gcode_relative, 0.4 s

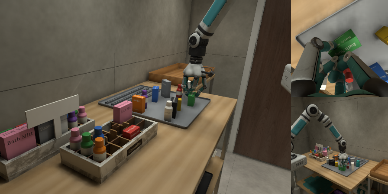R 481 -275 57, 0 0 -100, 100 0 0, 26, tips 0 -24 146, -20 7 92, 11 16 148, -12 16 148, 14 5 119. Base. Camera 377 707 354, 32 -89 -32, -94 -35 5

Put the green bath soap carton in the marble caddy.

G91 G1 X-0.1 Y0.2 Z33.2 A0.0 B0.0 C0.0 S10.9
